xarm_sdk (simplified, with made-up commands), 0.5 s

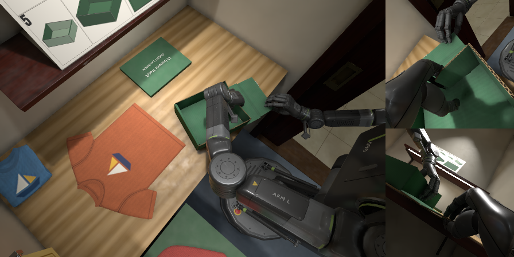R 349 -181 8, 83 31 -47, 44 16 88, 2, tips 15 40 123, 21 56 125, 4 59 125, -12 59 121, -28 56 109. L 462 -41 25, 0 0 -100, 37 93 0, 37, tips 15 -21 124, 21 -73 125, 4 -73 126, -13 -73 122, -28 -75 110. Base. Camera 368 413 857, 19 -31 -93, -76 -64 6
right.set_servo_cartesian([348.8, -180.8, 7.7, 117.8, 0.0, 110.6])
right.set_gripper_position(20)
right.move_thumb(15.1, 40.0, 122.5)
right.move_index(20.9, 55.9, 124.6)
right.move_middle(3.9, 58.5, 124.9)
right.move_ring(-12.3, 59.2, 121.2)
right.move_little(-27.5, 55.8, 109.5)
left.set_servo_cartesian([461.8, -41.5, 24.6, -179.9, 0.0, 158.5])
left.set_gripper_position(324)
left.move_thumb(15.1, -21.3, 124.1)
left.move_index(20.7, -73.0, 125.2)
left.move_middle(3.7, -72.7, 125.6)
left.move_ring(-12.8, -73.1, 121.9)
left.move_little(-27.8, -74.9, 109.5)
base.move(0.0, 0.0, 0.0)

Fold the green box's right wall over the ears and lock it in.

right.set_servo_cartesian([348.9, -181.0, 7.3, 118.1, 0.0, 110.6])
right.set_gripper_position(0)
right.move_thumb(15.7, 46.1, 120.5)
right.move_index(20.5, 50.1, 122.6)
right.move_middle(4.0, 56.9, 123.5)
right.move_ring(-12.3, 59.6, 120.6)
right.move_little(-27.8, 56.3, 109.5)
left.set_servo_cartesian([470.7, -20.2, 23.6, -179.9, 0.1, 158.5])
left.set_gripper_position(318)
left.move_thumb(15.1, -21.2, 123.9)
left.move_index(20.8, -72.0, 125.4)
left.move_middle(3.8, -72.5, 125.5)
left.move_ring(-12.7, -72.4, 121.5)
left.move_little(-27.0, -75.6, 109.5)
